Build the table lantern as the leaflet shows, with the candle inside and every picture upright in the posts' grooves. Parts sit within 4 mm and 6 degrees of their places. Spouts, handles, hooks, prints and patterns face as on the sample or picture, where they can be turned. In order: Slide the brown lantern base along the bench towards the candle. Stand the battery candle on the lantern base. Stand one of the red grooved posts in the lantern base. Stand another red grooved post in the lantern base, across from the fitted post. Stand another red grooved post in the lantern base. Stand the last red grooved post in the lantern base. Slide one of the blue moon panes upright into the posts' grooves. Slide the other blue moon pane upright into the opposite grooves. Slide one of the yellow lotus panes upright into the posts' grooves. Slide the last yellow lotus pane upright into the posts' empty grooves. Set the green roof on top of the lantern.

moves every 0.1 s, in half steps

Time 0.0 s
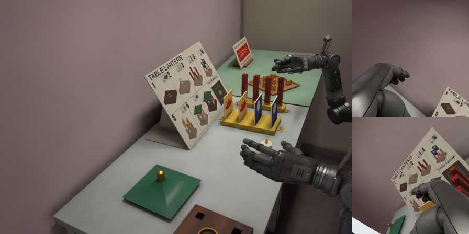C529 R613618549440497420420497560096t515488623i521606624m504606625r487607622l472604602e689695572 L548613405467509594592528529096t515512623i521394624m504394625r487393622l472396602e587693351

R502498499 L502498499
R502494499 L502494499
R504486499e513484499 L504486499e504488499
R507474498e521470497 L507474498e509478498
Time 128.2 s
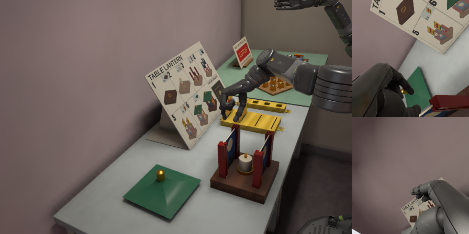C529 R619558589438497422422497562096t515488623i521606624m504606625r487607622l472604602e715624606 L536628472478590462589502454010t515471625i515435625m507457574r490460566l479461559e583573401

L530496605e473478600
L533498602
L534500603500502500500
L537502601
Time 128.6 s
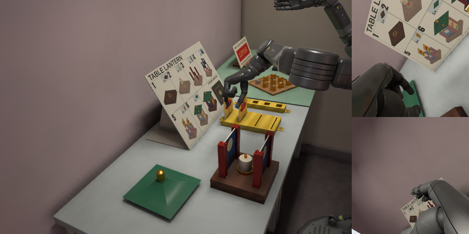C529 R619558590438497422422497562096t515488623i521606624m504606625r487607622l472604602e715624606 L542628495478590462588502453010t515471625i515435625m507457574r490460566l479461559e578570423

L537506599500502500500e497496603
L539506600500502500500e505494605
L540508598
L542510598500502500500
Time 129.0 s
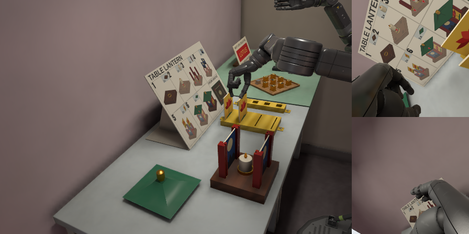C529 R619558590438497422422497562096t515488623i521606624m504606625r487607622l472604602e715624606 L550629516478590461588501452010t515471625i515435625m507457574r490460566l479461559e578570445

L542514596
L543516594500502500500e527518600
L540524590e533518594
L536534580500502500500e534526588
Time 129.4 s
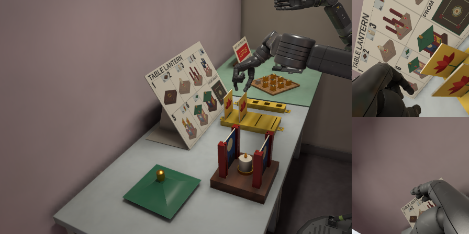C529 R619558590438497422422497562096t515488623i521606624m504606625r487607622l472604602e715624606 L558633537478589461587500451010t515471625i515435625m507457574r490460566l479461559e583573466

L526546557e526530563
L516552533e516534540
L507552512
L502548501
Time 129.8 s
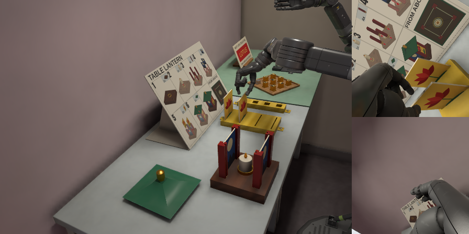C529 R619558590438497422422497562096t515488623i521606624m504606625r487607622l472604602e715624606 L562644546478589461587500451010t515471625i515435625m507457574r490460566l479461559e587580476

L499542496
L501534496
L503518497500502500500
hold
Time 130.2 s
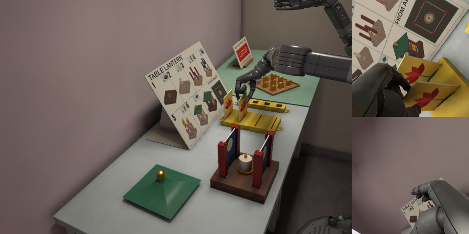C529 R619558590438497422422497562096t515488623i521606624m504606625r487607622l472604602e715624606 L562651546477589461587500450010t515471625i515435625m507457574r490460566l479461559e587585476

hold
hold
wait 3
L499498496
hold
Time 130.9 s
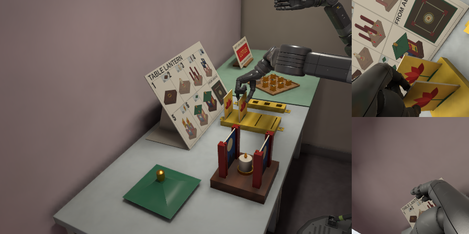C529 R619558590438497422422497562096t515488623i521606624m504606625r487607622l472604602e715624606 L562651546477589461587500450010t515471625i515435625m507457574r490460566l479461559e587585476

hold
hold
Lt500494500i500505500
hold
Lt500494500i500505500
